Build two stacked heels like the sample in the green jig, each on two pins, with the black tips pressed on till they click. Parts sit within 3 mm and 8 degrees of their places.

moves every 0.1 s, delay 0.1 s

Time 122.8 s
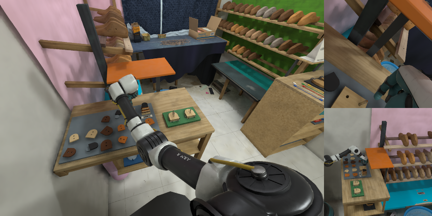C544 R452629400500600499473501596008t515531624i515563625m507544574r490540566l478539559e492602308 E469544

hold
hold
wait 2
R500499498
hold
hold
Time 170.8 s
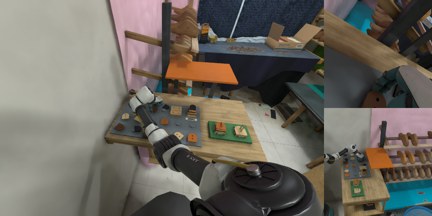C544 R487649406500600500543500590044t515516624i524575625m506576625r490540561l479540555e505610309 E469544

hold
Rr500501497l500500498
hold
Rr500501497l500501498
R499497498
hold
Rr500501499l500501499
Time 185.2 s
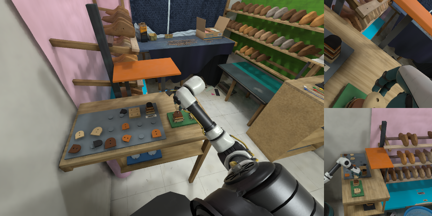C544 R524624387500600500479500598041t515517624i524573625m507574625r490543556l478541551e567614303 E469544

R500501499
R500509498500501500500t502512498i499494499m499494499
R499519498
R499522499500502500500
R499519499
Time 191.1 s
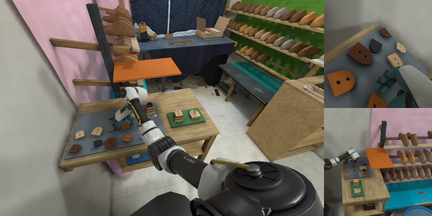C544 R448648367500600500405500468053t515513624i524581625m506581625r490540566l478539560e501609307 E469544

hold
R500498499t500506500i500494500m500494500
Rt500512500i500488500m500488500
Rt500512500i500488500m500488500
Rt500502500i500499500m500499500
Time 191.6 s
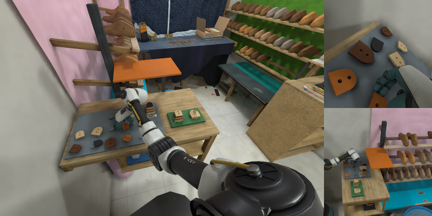C544 R448649367500600500405500468038t515520625i524573625m506573626r490540566l478539560e501610307 E469544

Rt500505499i500500499m500500499r500500498l501500499
Rt501510498i499498499m500498498r500500497l501500497
Rt501510498i499496499m500496498r500500497
Rt501511498i499493499m500493498r500500497l501500497
Rr500500497
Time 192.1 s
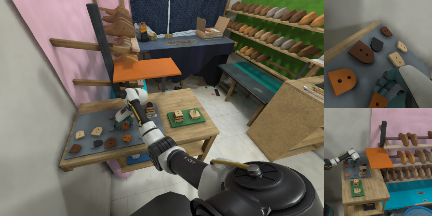C544 R448649367500600500405500468036t515522624i523573625m506573625r490540563l479539557e501609307 E469544

Rm500494499r500500497l500500498
Rr500500497l500500498
hold
Ri500494499r500501497l500501498
hold
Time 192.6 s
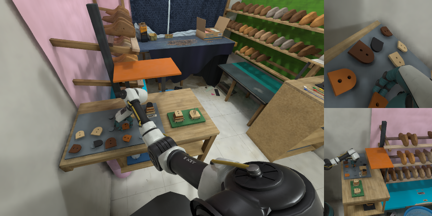C544 R448649367500600500405500468036t515522624i523572625m506573625r490540559l479539554e501610307 E469544

R500498498
Rr500501499l500501498
hold
hold
R500486498r499501499l500501500
R500472498
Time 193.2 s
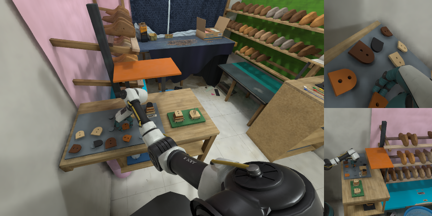C544 R448647367500600500405500468036t515522624i524572625m506573625r490542557l478541551e501610306 E469544

R499455499
R502449499
R512449502
R526459504500501500500
R540474508500502500500
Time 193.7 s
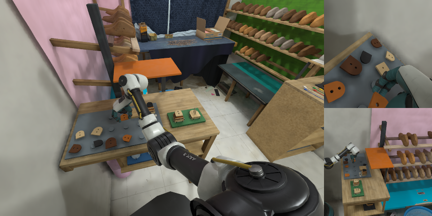C544 R453625368500600501405500469036t515522624i524572625m506573625r490542556l478542551e503606311 E469544

R551489510
R556498511499502500500
R556500511499503500500
R555499511500503500500
R555498511500503500500
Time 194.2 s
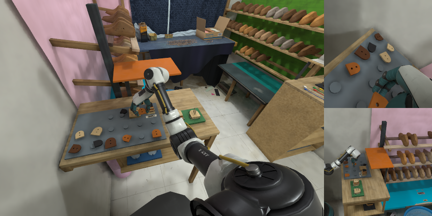C544 R479623374499600500404500473036t515522624i524572625m506573625r490542556l478542551e526609317 E469544

R556498511
R556498511500503500500
R555499511500503500500
R555499511500503500500
R553498510500502500500
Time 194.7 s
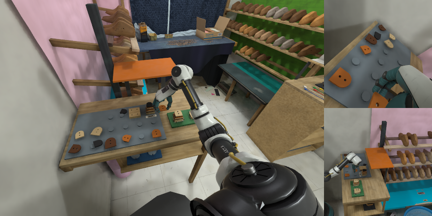C544 R507623380499600501403499478036t515522624i524572625m506573625r490542556l478542551e554604319 E469544

R550498509500502500500
R540498507500502500500
R528498505
R513498502
hold
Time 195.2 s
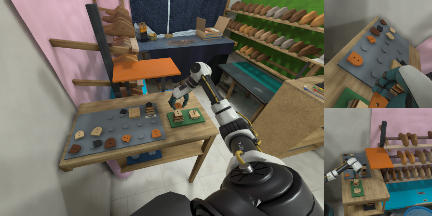C544 R525623383499600500402499480036t515522624i524572625m506573625r490542556l478542551e568597318 E469544

hold
hold
R500511498
R500522498
R500526498500501500500
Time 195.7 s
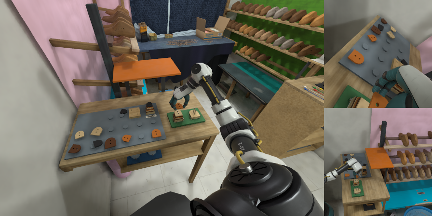C544 R525627383499600500402499480036t515522624i524572625m506573625r490542556l478542551e568598317 E469544

R499522499
R499517499
R499512498
hold
R500500498
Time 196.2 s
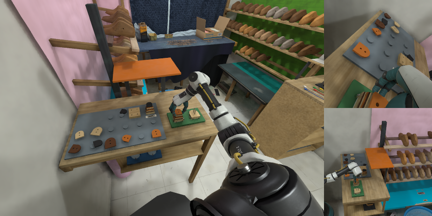C544 R525636383499600500402499481036t515522624i524572625m506573625r490542556l478542551e567602315 E469544

hold
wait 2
R499499499
R499500500t500508498i500496499m500496499
Rt500503500i500499500m500499500
Rt500499500i500501500m500501500
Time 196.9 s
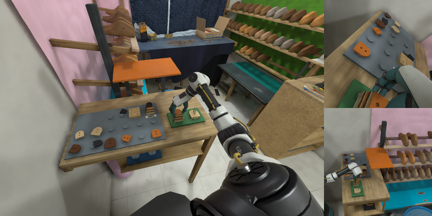C544 R525636383499600500402499481036t515521624i524573625m506573625r490542556l478542551e566602315 E469544

Rt500497500i500503500m500503500
Rt500495500i500505500m500505500
Rt500493500i500506500m500506500r500499502l501498503
Rt500496500i500504500m500504500r500498506l500499503
Rr500500505l500499504
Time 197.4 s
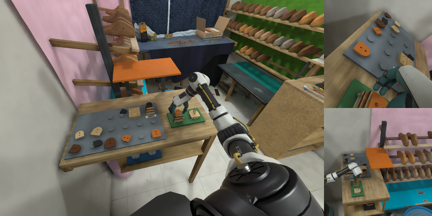C544 R525636384499600500402499481050t515514624i524579625m506579625r490541559l478541553e566602315 E469544

Rr500500503l500499502
Rr500500502l500500502
Rr500500502l501498503
Rr500500502
Rr500500502l501499503
Rr500500502
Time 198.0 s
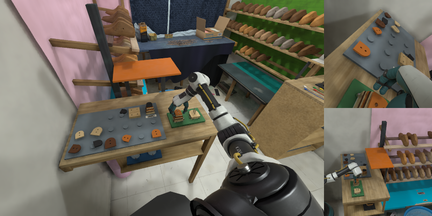C544 R525636384499600500402499481050t515514624i524579625m506580625r490541565l479538559e566602315 E469544

R499492498
R498480498500501500500r500499501
R492475496499507500500
R482481493497518500500
R473491489495527500500
R469496488495532500500
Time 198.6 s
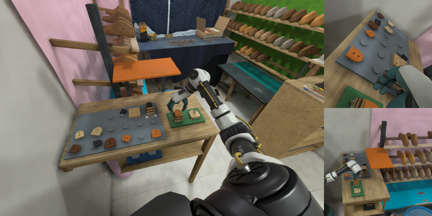C544 R521629382499600498400499497050t515514624i524579625m506580625r490540566l479539560e569602313 E469544

R467497488495533501500
R467498488495534501500
R468499487495534502500
R468499487495534503500
R468499488496533503500
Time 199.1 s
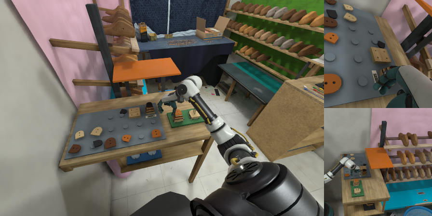C544 R505628376494599490415500553050t515514624i524579625m506580625r490540566l479539560e563614305 E469544

R467499488496533503500
R468499487497533504500
R468498487497534504500
R469499487497533504500
R471499488498530504500
